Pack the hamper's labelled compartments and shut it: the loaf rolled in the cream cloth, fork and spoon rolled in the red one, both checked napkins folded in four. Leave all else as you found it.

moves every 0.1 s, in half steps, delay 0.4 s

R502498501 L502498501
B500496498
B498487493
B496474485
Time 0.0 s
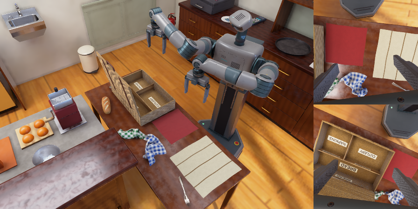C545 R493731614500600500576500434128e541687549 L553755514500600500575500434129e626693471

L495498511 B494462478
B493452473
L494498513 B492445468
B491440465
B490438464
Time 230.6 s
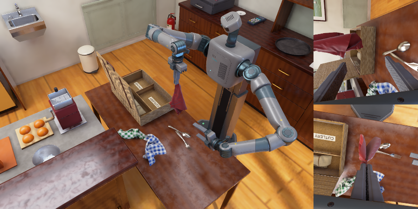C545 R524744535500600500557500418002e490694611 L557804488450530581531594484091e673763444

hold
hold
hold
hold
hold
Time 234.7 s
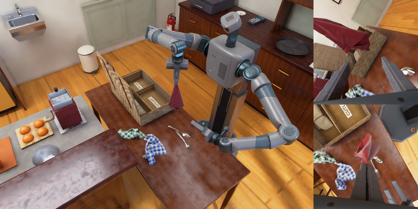C545 R524744535500600500600500491002e489696611 L556796494449527582565575515075e674760444

R501498503500458500500 L499486516514494480500
R501498503500458500500 L499488516512494482496
R502498504500458500500 L499488516512492482500
R501498503500456500500 L496488517514492480500
R501498503500456500500e498510496 L496488517514492480500
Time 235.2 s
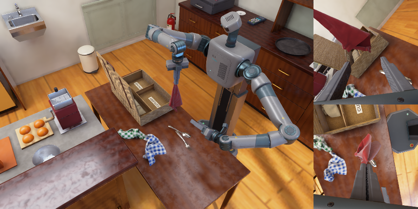C545 R524744535500600500597500523002e490694611 L556794496449527582574562526071e674758443

R501500503500456500500e500500500 L496488517514492480495
R501498506500458500500 L496488517512492482500
R501498506498458499500 L497488518512492482500
R501498506498458499500e501496503 L497488518512492482500
R501500503500458500500e504488505 L495488518514492480496
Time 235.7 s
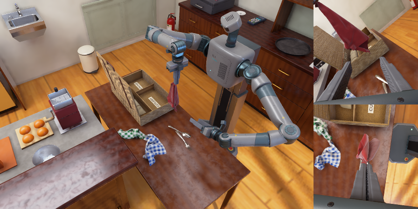C545 R524744535500600500585500552002e489695610 L555792499448526581580548536061e674757443

R501498503499456502500 L495488518515492481500
R501498503499456502500e501500498 L496490519515494481500
R501498503500456500500 L496490519512494482500
R501498503500458500500 L495490518512492482496
R501498503500458500500 L494488520514492480500
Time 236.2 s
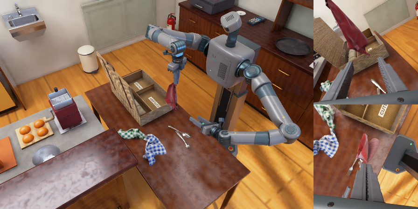C545 R524744536500600500565500576002e490694611 L554790502447525581583532545058e673756443

R502498504500458500500e499502497 L495490521514492480500e491490496
R502498504500456500500 L495490521514492480500
R502498504500458500500 L496490519512492482497
R499498504500464500500 L496490517510494485500
R499500504500474500500 L497492515508496488500
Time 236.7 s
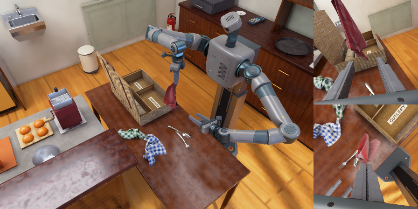C545 R524744535500600500537500593002e489695611 L553788506446524580584515552054e673755442

hold
R502498504500494500500
R502498504
L501498503
hold
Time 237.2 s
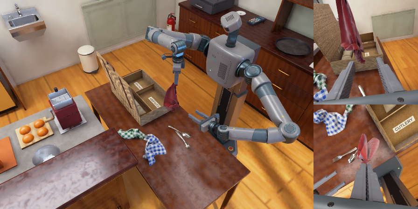C545 R524744535500600500512500599002e489696610 L552786509445524580583501556051e671753442

hold
hold
hold
hold
hold
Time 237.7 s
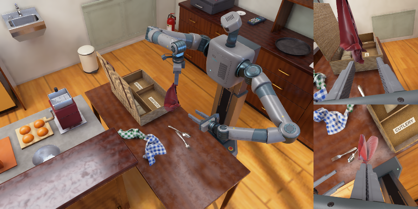C545 R524744535500600500510500600002e489696610 L552786509445524580582500557051e671753442

hold
hold
hold
hold
hold
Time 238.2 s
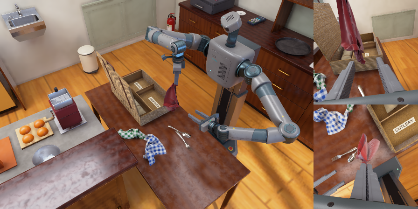C545 R524744536500600500510500599002e489697610 L552786509445524580582500557051e671753442

hold
hold
hold
hold
hold
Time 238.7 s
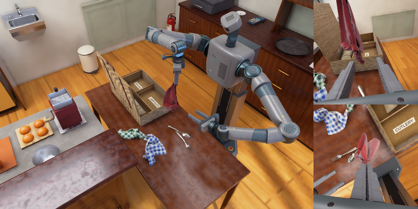C545 R524744536500600500510500599002e489697610 L552786509445524580582500557051e671753442

hold
hold
hold
hold
L495502514502494501497
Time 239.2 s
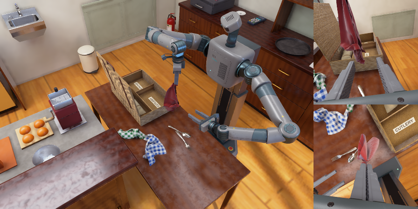C545 R524744535500600500510500599002e489697610 L552786509445524580582500557051e671753442

L489506524502488501500
L478510538503480502497
L474512548502474504493
L471516553504470505500
L470516554504468505496
L470518554504468505500
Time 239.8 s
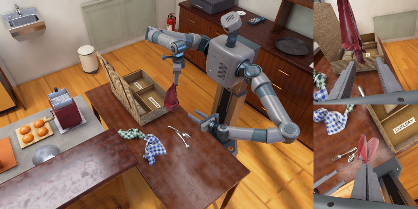C545 R524744535500600500510500599002e489697610 L551787510443524579581500559048e671754442

R501498503 L470516554504468505496
L471516553504468505500
L472516551504468505500
L478514543504474505500e452544506
L484510533503480502500e461540507
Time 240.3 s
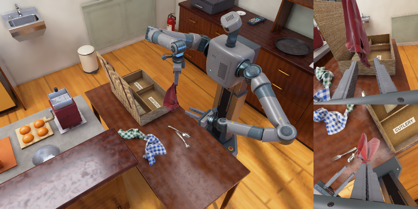C545 R524744536500600500510500599002e489697610 L545790519428520567568501573037e669758443

Re501498503 L491504520502488501500
L498502511500494500497
hold
L501498503
hold
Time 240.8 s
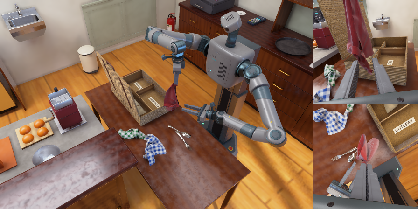C545 R524744536500600500510500599002e489697610 L539794530414515549550500587033e660766443

hold
hold
hold
hold
hold
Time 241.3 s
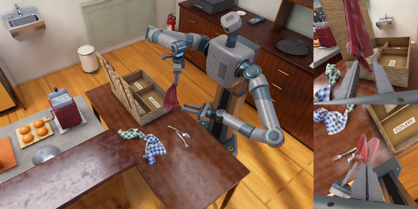C545 R524744535500600500510500599002e489696610 L538794531413515547548500588030e658767443

L495498507
L489500509
L479500512
L473500515
L470500516
L470502516
L475502515
L482500512
hold
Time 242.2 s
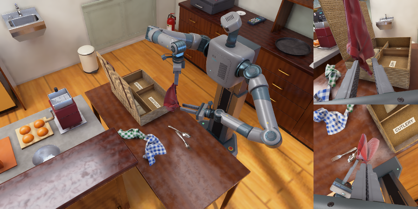C545 R524744535500600500510500599002e489696610 L535794532413515547548500588030e654768443

L497498505
hold
hold
hold
L501498503500500500483
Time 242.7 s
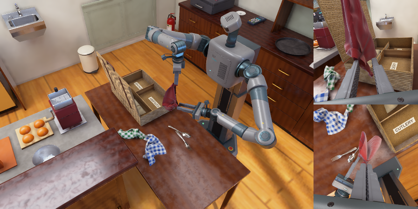C545 R524744535500600500510500599002e489696610 L530795534413515547548500588030e648769444

hold
hold
hold
L501498503500500500494
L501498503500500500494
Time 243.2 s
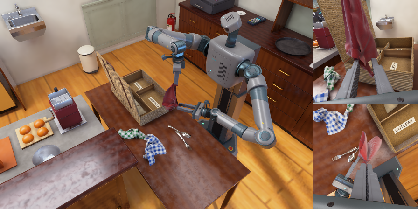C545 R524744535500600500510500599002e489696610 L530795534413515547548500588015e647769444

L501498503500500500495
hold
hold
hold
hold
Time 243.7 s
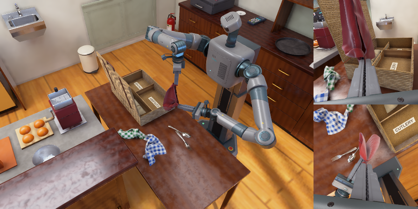C545 R524744535500600500510500599002e489696610 L530795534413515547548500588003e647769444

hold
hold
hold
hold
hold
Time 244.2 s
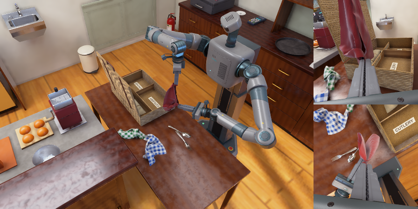C545 R524744535500600500510500599002e489696610 L530795534413515547548500588002e647769444

hold
hold
hold
hold
hold
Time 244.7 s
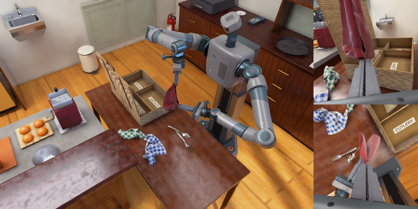C545 R524744535500600500510500599002e489696610 L530795534413515547548500588002e647769444

hold
hold
hold
R499500504498506499500 L503498495498506499500
R499502504498516499500 L506496487498512499500
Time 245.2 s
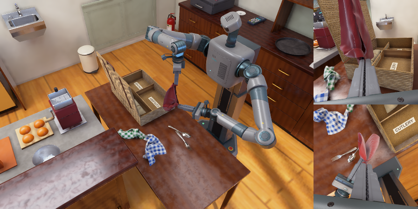C545 R524744535500600500510500599002e489696610 L530795534413515547548500588002e647769444

R500504507500528500500 L511494476497518498500
R500506507500536500500 L516490470495524497500
R499508509500540500500 L518488466495528497500
R497508508500542500500 L521486466496530495500
R496508509500542500500 L520486468496530495500
R497508508500542500500e500490510 L520484468496530495500
R497510508500542500500 L520482470496528495500
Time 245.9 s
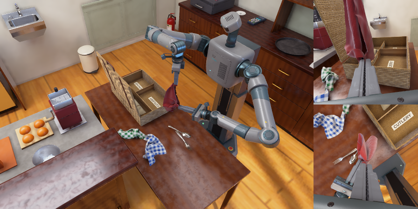C545 R524745536500600500524500597002e489695611 L532794531418517554555501583002e652765442

R497510508500544500500 L520480470496528495500
R499510509500544500500 L521480473495528497500
R499510509500544500500 L520482475493526495500
R499510509499542502500 L518482474488518492500
R497512508499542502500 L517480473485510490500
